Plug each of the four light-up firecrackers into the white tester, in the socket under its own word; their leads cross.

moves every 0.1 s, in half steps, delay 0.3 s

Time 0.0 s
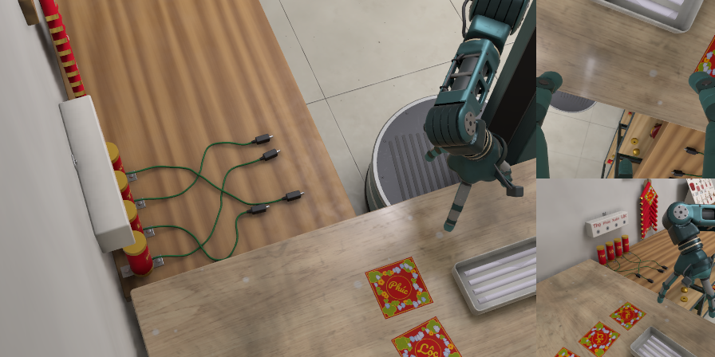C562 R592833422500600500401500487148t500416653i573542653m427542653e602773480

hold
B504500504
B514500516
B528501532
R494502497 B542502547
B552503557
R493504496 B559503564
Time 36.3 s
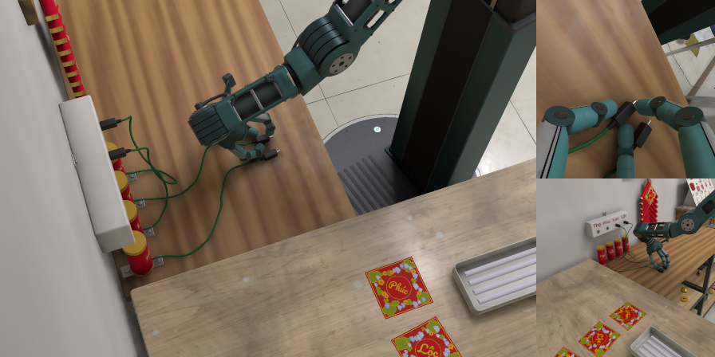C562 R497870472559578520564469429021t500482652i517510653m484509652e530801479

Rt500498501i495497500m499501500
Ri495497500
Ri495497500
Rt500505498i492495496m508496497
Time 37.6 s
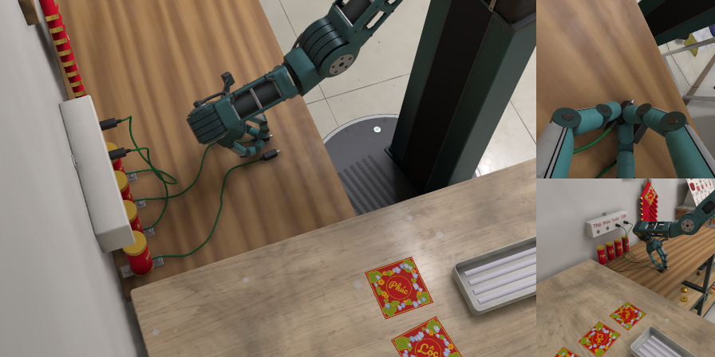C562 R496866471560578520564469430007t500485652i505503650m487508652e529801478

Rt500511494i495497497m513490491
R495494494493510501500t500512494m514489491
R485480481481532506500t500513493i495497497m515488490
R477472470473548509500m516488489
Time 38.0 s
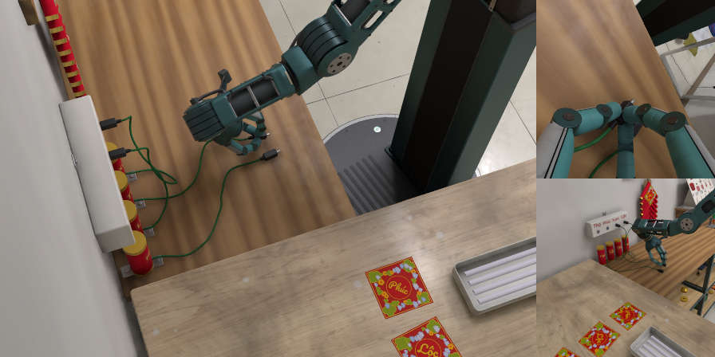C562 R496865471560578520564469429006t500485652i504502650m487507652e529800478

R474472461469554507500t499514492i494496496m517487488
R476478454469554505500t499515492i493496496m518486487
R476488448470554503500t499516491i493495495m518485486
R479494446473556503500t499517491i492495495m519484485
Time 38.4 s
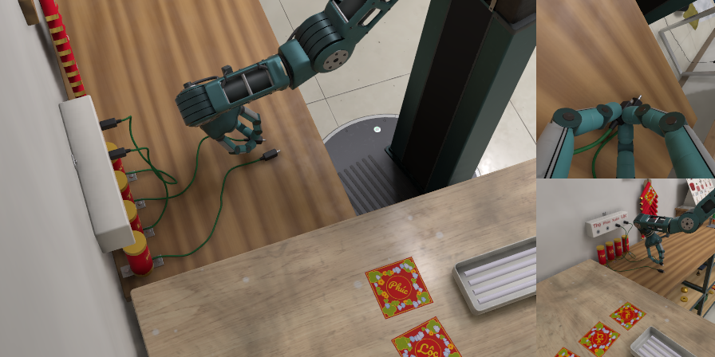C562 R492861465558581494547461421006t500486652i504502649m487507652e527801483

R483496444476558501500t499518490m520483485
R489496444476558498500t499519489i491495494m521483483
R491492443477558496500t499519489i491494494m522482483
R493486443480558497500t499520488i490494493m522481481
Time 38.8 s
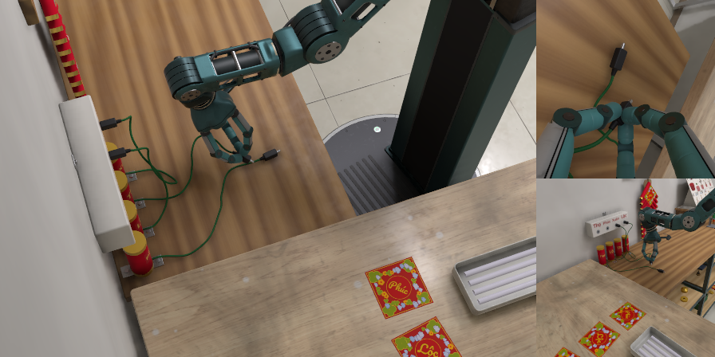C562 R487858453545578455515445418005t500486652i503502649m488507651e526802487

R495480445482558495500t499521487m523480480
R499474446483560491500t499522486i489493492m524480479
R499466449485560490500t499523486m525479478
R497460450485560490500t499523485i488493492m526478477
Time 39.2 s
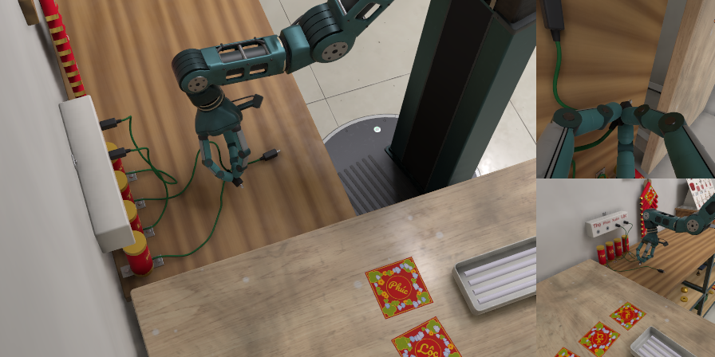C562 R485856440521568430480433429004t500486651i503502649m488507651e532806490

R496456452488560490500t499524485m527478476
R493452452488560487500t499525483i487492491m528477474
R490448452486560488500t499526483m529477473
R483448453486560488500t499526483m529476473
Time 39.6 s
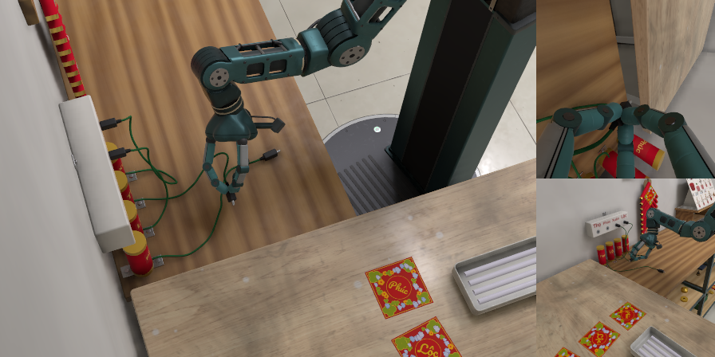C562 R483848429492559420449429453004t500486651i503501649m488507651e541811490

R479448454488558487500t498526483i488493492m529476473
R469450455486558485500t498526483m529476473
R460452458485560487500t498526482i489493492m529476472
R452458463486560488500t498526482m529476472
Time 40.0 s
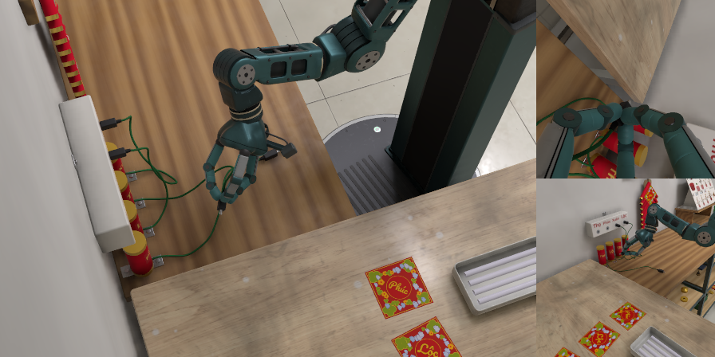C562 R480837419462554425429431486004t500487651i502501649m488507651e545813488

R447460467486560488500t498527482i490494493m529475472
R444464470485558487500t498527482m529475471
R444464473483558485500t498530479i486492490m532474466
R444470478483558485500t498532476i483490487m535472462
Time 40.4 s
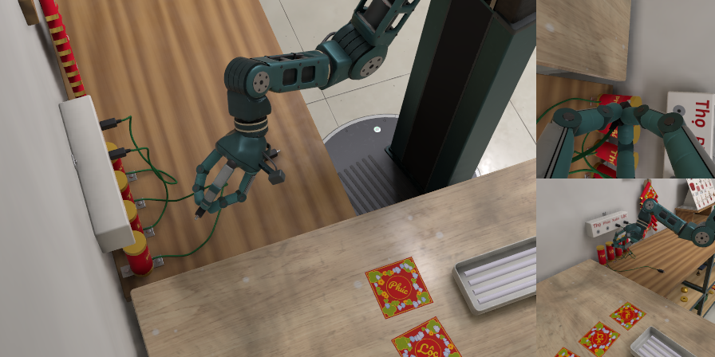C562 R470827410438552442425439525004t500487651i502501649m488507651e543810482

R447474484481556485500t498533475i482489486m536472460
R462482492482544487500t498534474m537472459
R483492497t498533475i481489485m537471457
Rt498531477i484490488m536472460
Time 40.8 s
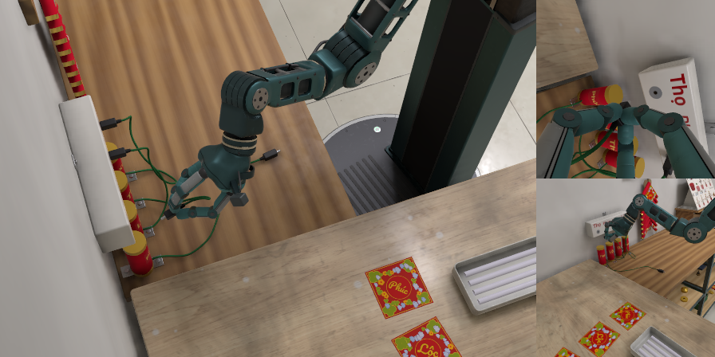C562 R458820406424554466438452562003t500487651i502501649m488507651e538804474

R500498503499500501500t498526482i492495494m530474469
Rt498525483i494496497m528474471
Rt498528481i495497497m529474470
Rt498528480m530473469
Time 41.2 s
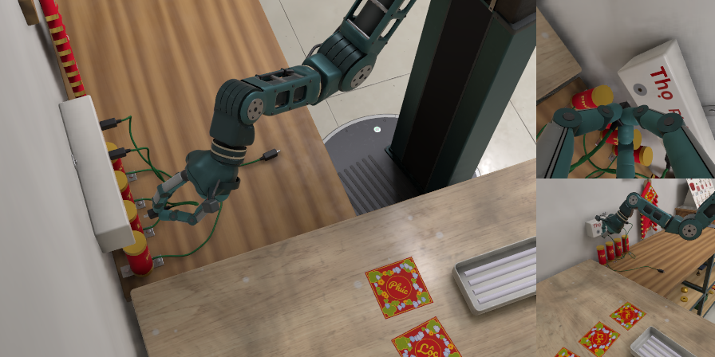C562 R454818405422556473445458573003t500487651i502501649m488507651e537803472

R494500497500500506500t498528480i495497497m530473469
R482500492497500514500t498528480m530473468
R475500488495500518500t498528480m530473468
R478500491t498528480m530473468
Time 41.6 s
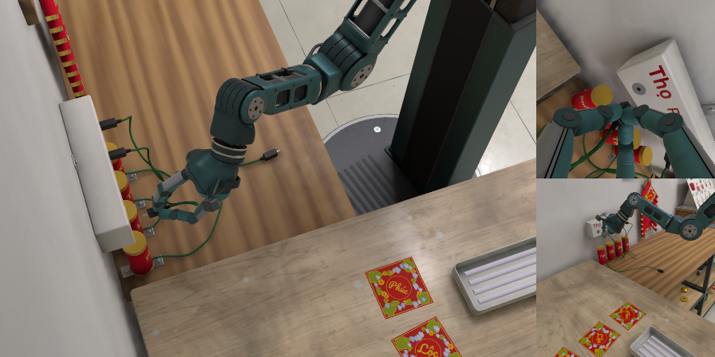C562 R454818405421555473446458573004t500487651i503501649m488507651e537804473

R483500494t498528480m530473468
R486500497t498528480m530473468
R487502495t498528480m530472468
R487502495t498526483i487493490m528474473
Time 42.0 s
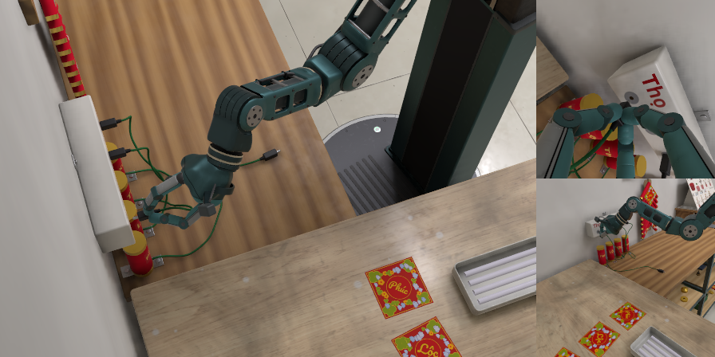C562 R450818403416547472450455574004t500487651i503501649m488507651e537803472

R487504495t498529480i483491486m531473468
R483504494t498532476i480489482m535471461
R482506492t498534473i477487478m538471456
R482506492t498533475m535471461
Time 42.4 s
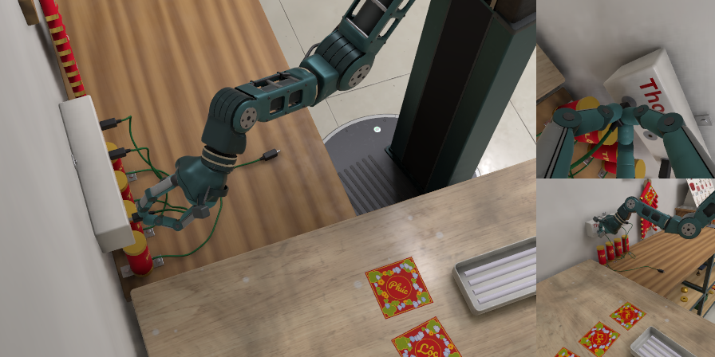C562 R448818403417547472450455574003t500487651i502501649m488507651e536802471

R482508492t498532477m535471462
Rt498531477m535471462
R483508494t498531477m535471462
Rt498531477m535471462
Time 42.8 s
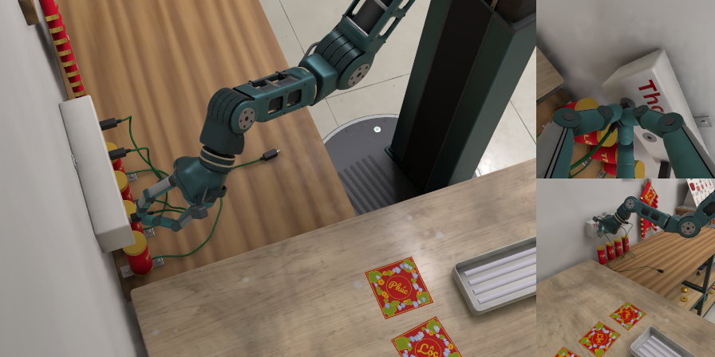C562 R447818402416547472450455574003t500487650i502501648m488507651e535801471

Rt498531477m535471462
R486508494t498531477m535471462
R490506495t498531477m535471462
R494504497t498531477m535471462
R499502499t498531477i478488480m535471462
R500502500t499519489i487493490m523483482
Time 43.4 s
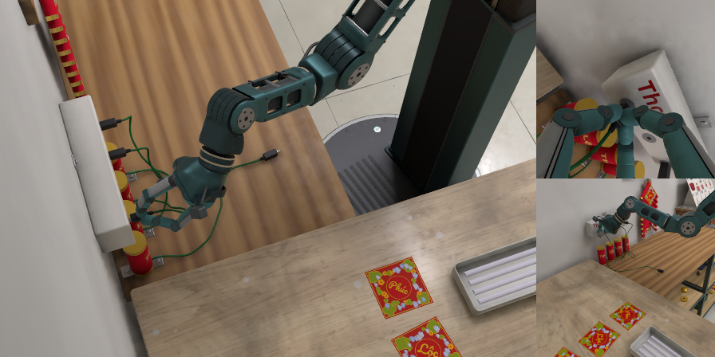C562 R447818402416547472450455574002t500487650i501501648m488507651e535801471

Rt500502499i499499499m503498499
Rt500499500i501501500m499500500
R499502499t500499500i502501500
Rt500499499i503502500m499500499
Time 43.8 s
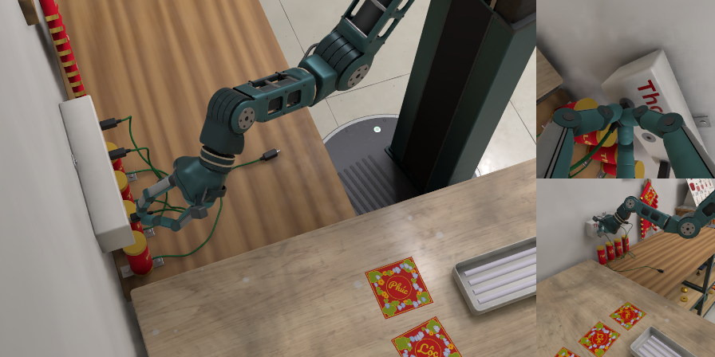C562 R447818402416547472450455574003t500487650i501501648m487507651e535802471

Rt500498499m499501499
Rt500497500i504502501m497501500
Rt500497500
Rt500499500
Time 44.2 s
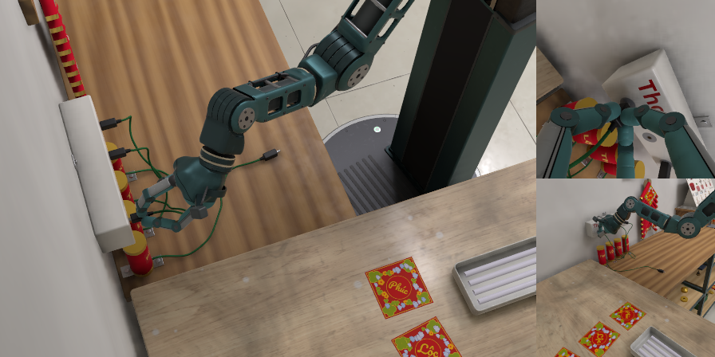C562 R447818402416547472450455574008t500484651i503502648m485509651e535802471

Rt500499501i508505502
R503502500497500506500i510506503m499500501
R507508502494500517500t500498502i510506503
R510512505491500525500t500498501
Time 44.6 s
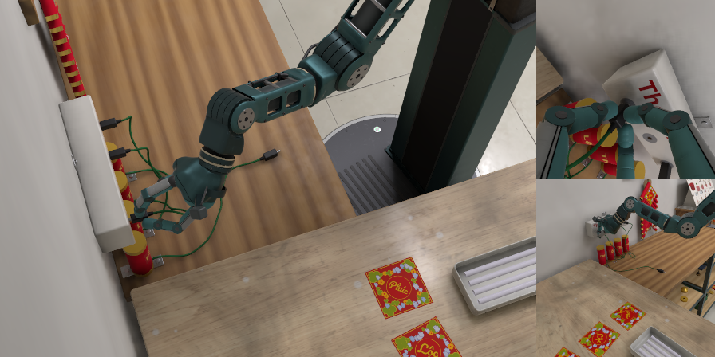C562 R447818402417547472450455574014t500481650i506504649m483510651e535802471

R511512506489500529500m499500500
R510512505491498531500i502501501
R511514503491498531500
R511514503489498529500
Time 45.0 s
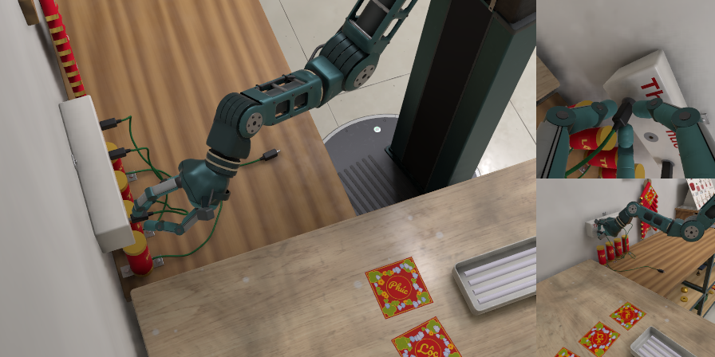C562 R448819403411535470456453576024t500479652i517510652m482510652e542807475

R511514503489498529500
R508510503492500524500
hold
R501500501498500504500
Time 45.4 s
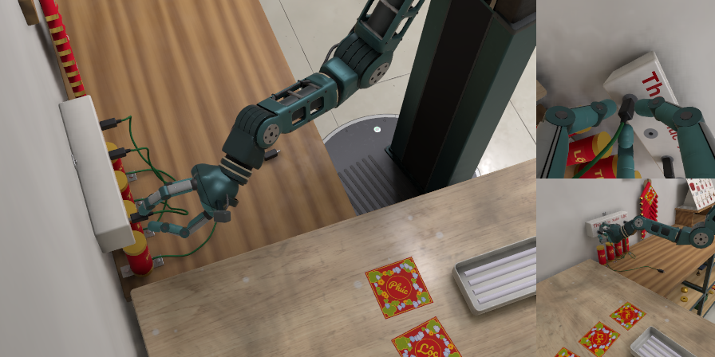C562 R450821403406512467465450580025t500479652i518510652m482511652e548812480

hold
R499502501t500505500i496497500m504498500
hold
Rt500505500i495497500
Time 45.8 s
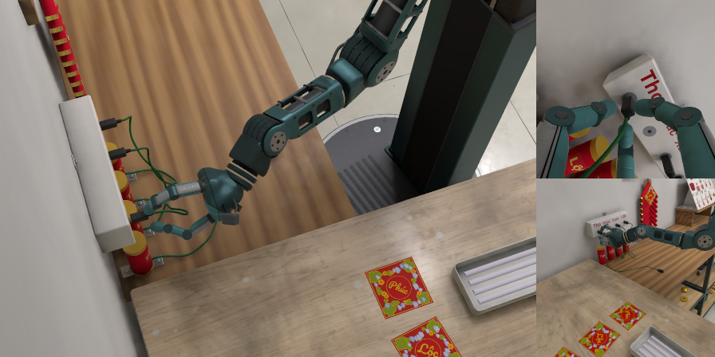C562 R451822404406503467470450581025t500479652i518510652m482511652e550812481

Rt500505500i495497500m504498500
Rt500505500i495497500m504498500
Rt500505500i499500499m504498500
Rt500505500m504498500
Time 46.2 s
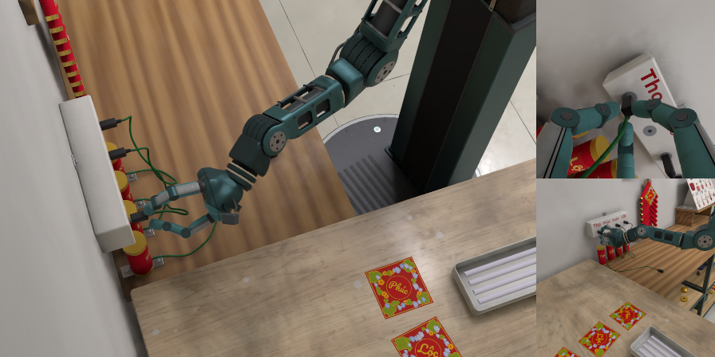C562 R451822404406503467470450581016t500484652i514508653m485509652e550812481

Rt500505500m504498500
Rt500505500m504498500
Rt500501500m505497500
Rm505497500
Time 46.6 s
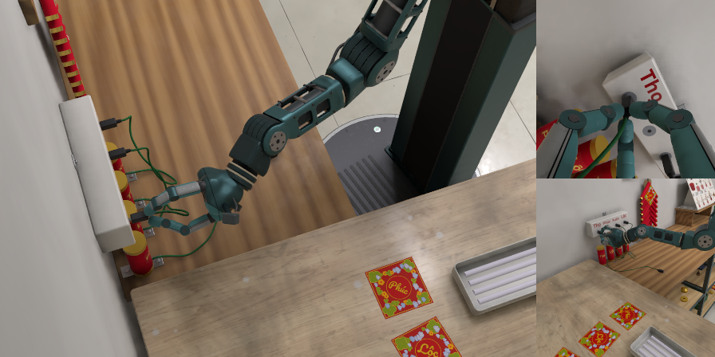C562 R451822404406503467470450581008t500490653i512507652m489506653e550812481

Rm505497499
Rt500514493i486492492m515492490
Rt500527483i472484479m528484475
Rt500536472i461478462m538478457
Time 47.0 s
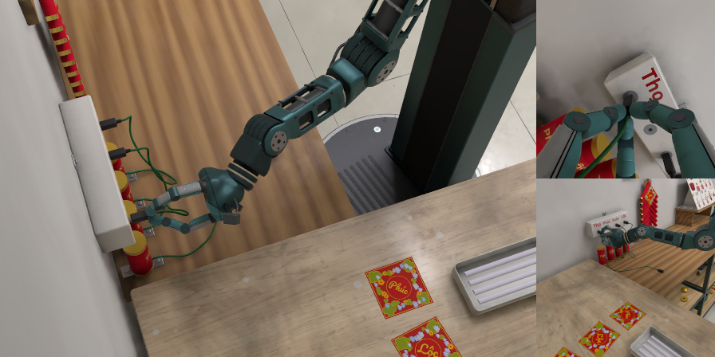C562 R452823404406504467470450581005t500491653i513507652m492504653e550813481

Rm538478458
R496496496
R493492496
R490490495t500534473
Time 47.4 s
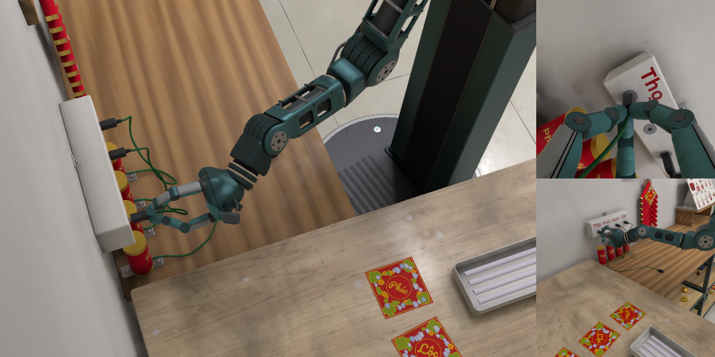C562 R451822404406504467470450581002t500493652i512507652m493504652e550813481

R485490492
R480492491
R478492491
R475494488
R476494489
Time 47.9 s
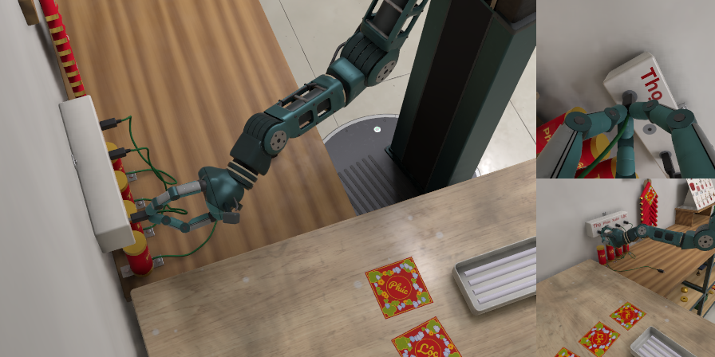C562 R451822404406504467469450581002t500493652i512507652m493504652e549812481

R478496488
hold
R475496488
hold
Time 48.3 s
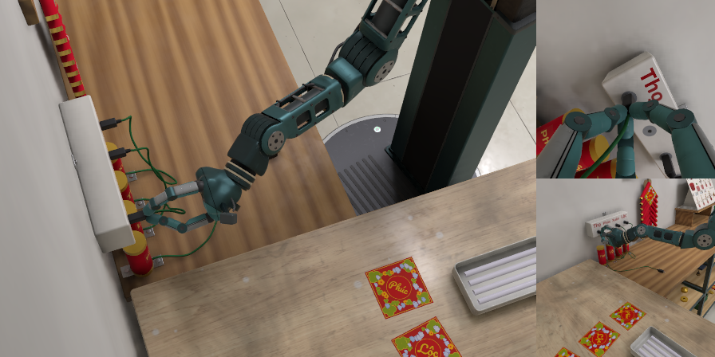C562 R450822404406504467469450581002t500493652i512507652m493504652e548812480

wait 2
R478496488
R485494490
R490492493
R495492494
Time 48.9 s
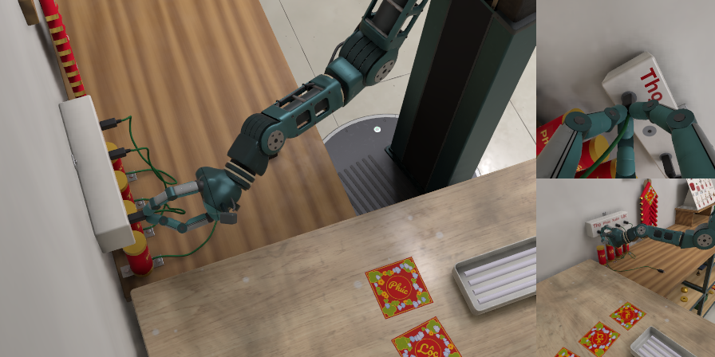C562 R450822404406504467470450581002t500493652i512507652m493504652e548812480

R496492496
R496492496
hold
hold
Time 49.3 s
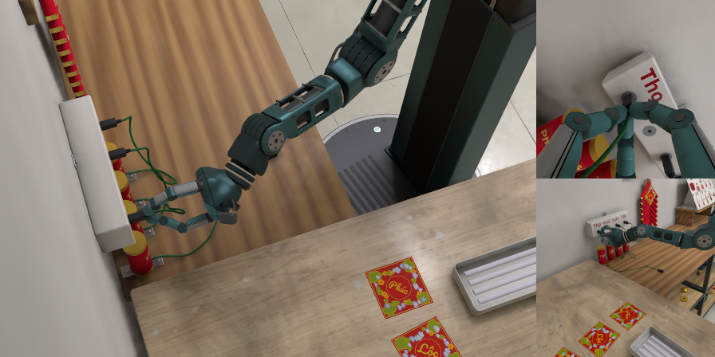C562 R450822404406504467470450581002t500493652i512507652m493504652e549812481

Rt500532475i463479466m536479462
Rt500517487i476486482m522487480
Rt500497498i495497497m501500496
Rt500488500i504502501m491505500
Rt500487501i506503501m490506501
Rt500488502i507504502m489506502
Rt500496501i503502501m496503501
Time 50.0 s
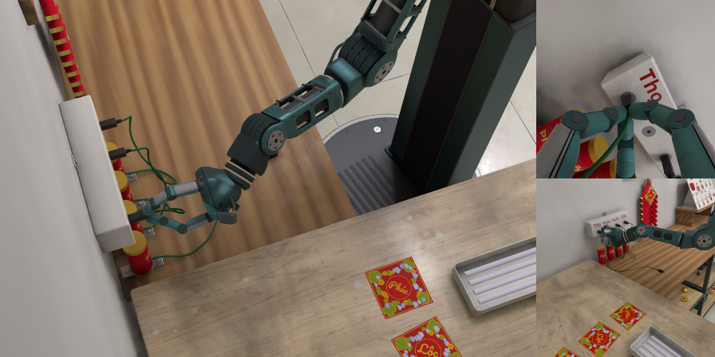C562 R450821404406504467470450581006t500490651i511506651m491505651e549812480

Rt500501500
R503498500t500498500i503502500m497501500
R507498502
R515496505
R528492509
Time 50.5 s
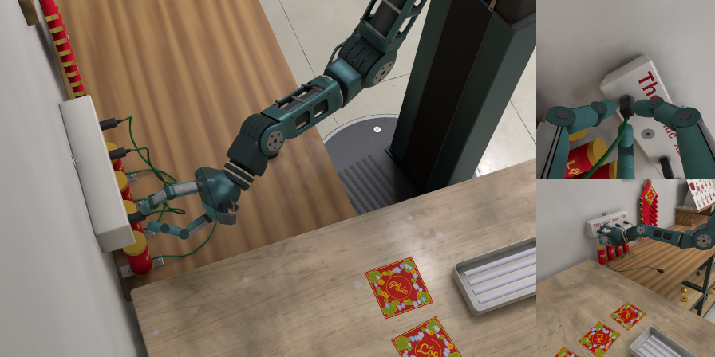C562 R450821403406503467470450581023t500480652i517510652m483510652e549812480

R543488517501498501500
R557482520504494507500
R567480525509490513500
R570482528516486518500
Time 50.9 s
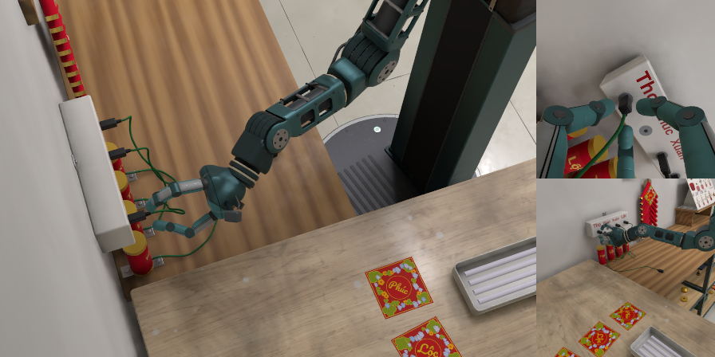C562 R454820405406503467469450581029t500477653i520511652m480512652e553814483

R564490528523482519500
R550500521532480519500
R535510520538478520500
R522516518545476521500
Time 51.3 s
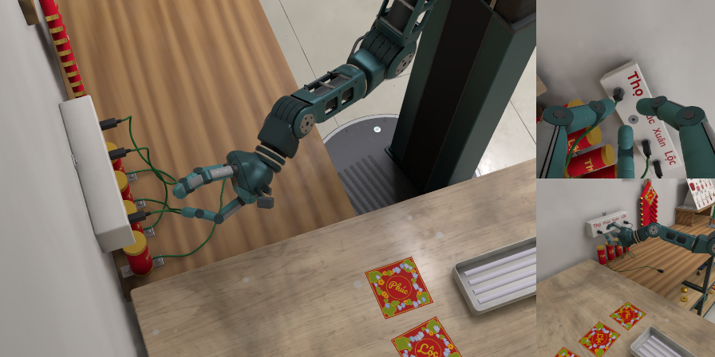C562 R469816410409498459468439573030t500477653i520511652m480512652e564819492

R515522519550474521500
R509526522552474520500
R508526526550472519500
R506528527549470517500
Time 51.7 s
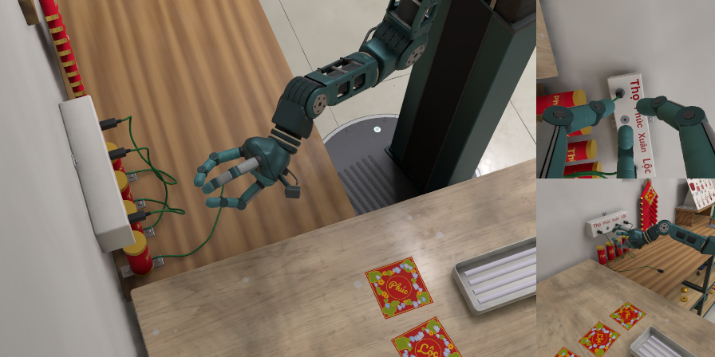C562 R476818414418499443469417546030t500477653i520511652m480512652e567820497

R506528527549468517500
R506528527549466517500
R508528526549464514500
R508528526546464511500
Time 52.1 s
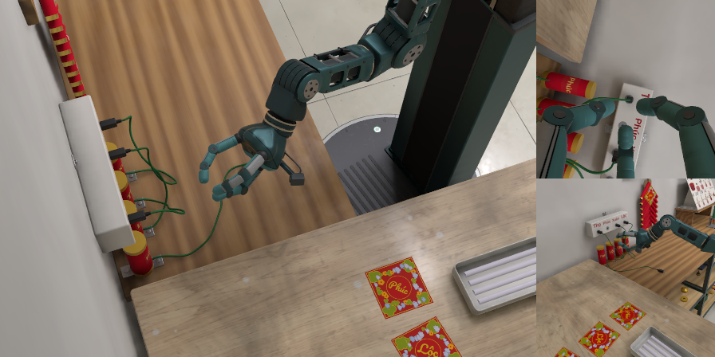C562 R478825419431513429476403506030t500477653i520511652m480512652e565819497

R508528526546462511500
R506530527545460510500
R508528526544458508500
R509528527541458506500
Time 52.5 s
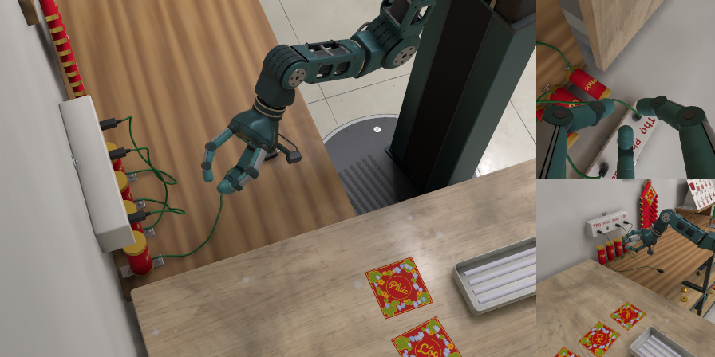C562 R480831424449533420490406467030t500477653i520511652m480512652e561819496

R509528527541460503500
R509526527540462501500
R508524526537462498500
R509526527536462494500
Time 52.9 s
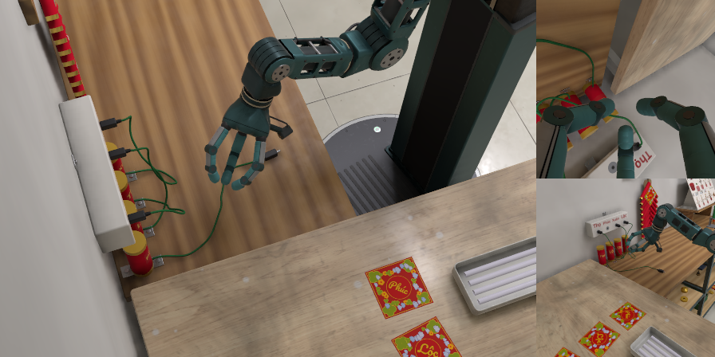C562 R483838430471556422509421440030t500477653i520511652m480512652e554817493

R509526527534462493500
R510526526533462491500
R510524526533464488500
R510524526534464487500
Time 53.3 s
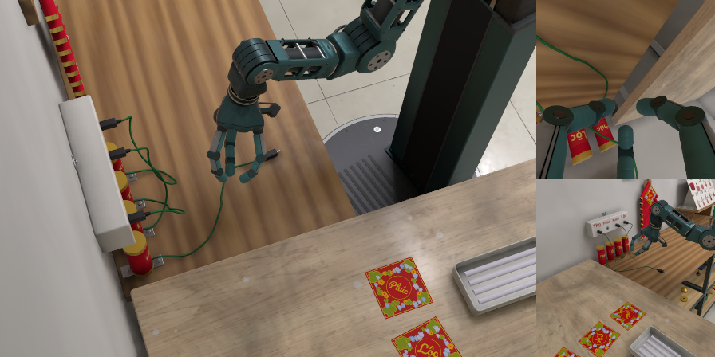C562 R485844437493575435527438426030t500477653i520511652m480512652e547814489

R509524524533466486500
R509524524532466484500
R510524526532468481500
R512524527530468480500
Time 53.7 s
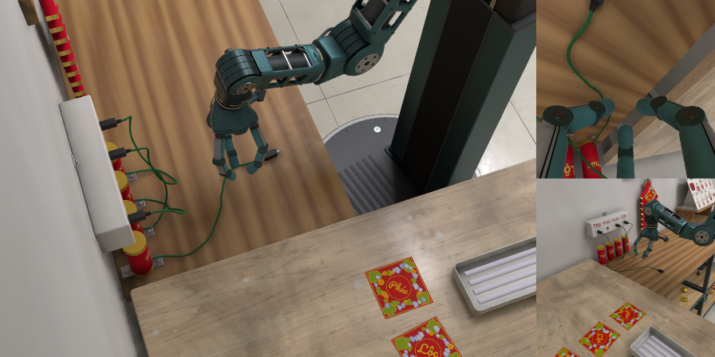C562 R488850443515589456543454423030t500477653i520511652m480512652e541810485

R510524526529470478500
R510524526529470478500
R513524526529468478500
R513526526528468480500
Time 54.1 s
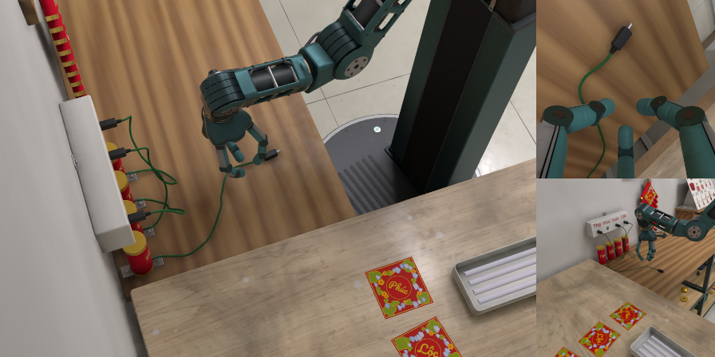C562 R491855449536592483556464425030t500477653i520511652m480512652e535805479

R513526526525468480500
R515528527525468480500
R513524523519472482500
R507512513
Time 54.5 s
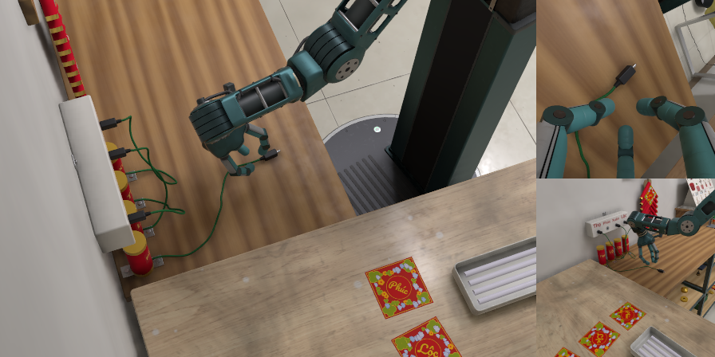C562 R494860456551585511567469433030t500477653i520511652m480512652e530799473

hold
hold
hold
R517514503
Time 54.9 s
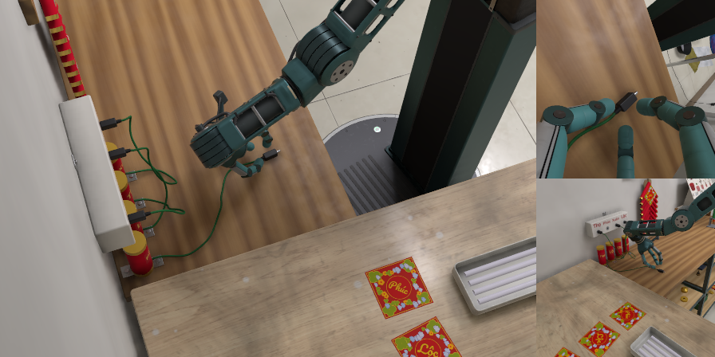C562 R496864460556577529574468440030t500477653i520511652m480512652e528796470

R532526508
R532528508
R520522506
R507518504
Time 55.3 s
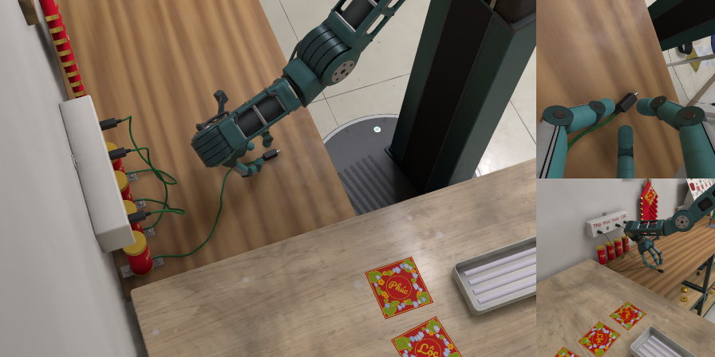C562 R498866461556578528574469440030t500477653i520511652m480512652e531799472

R501514501
Rt500498501
R501510499t500503501i496498500m503498501
R501510499500500500500
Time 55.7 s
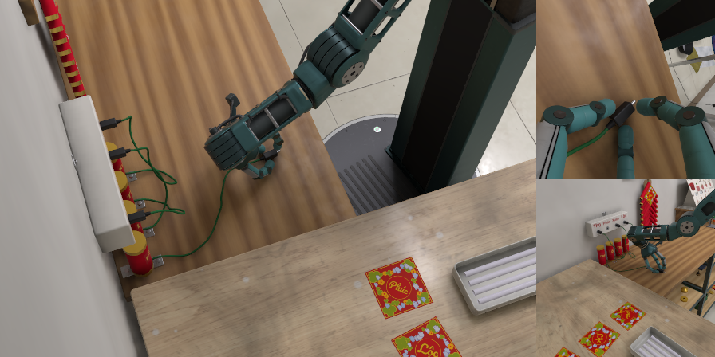C562 R502870462556578529574469440028t500479652i520511652m480511652e533800472

Rt500503501i496498500m503498501
Rt500503501i496497500m503498501
Rt500503501i496498500m503498501
Rt500498501i496497500m499501500
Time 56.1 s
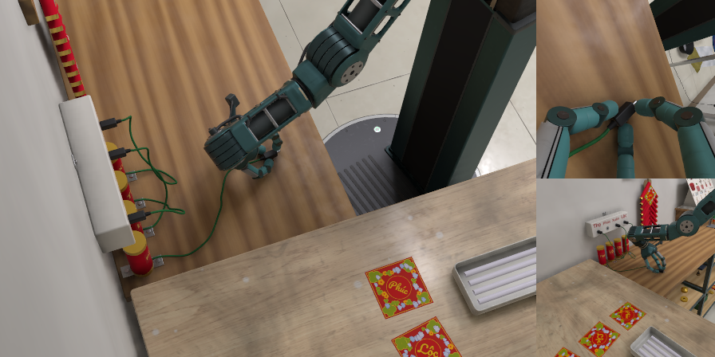C562 R501870462556578529574469440020t500483651i517510652m484509652e533800472

Ri495497500
Rt500497500
Ri495497500
Rt500504499i492496496m506496498
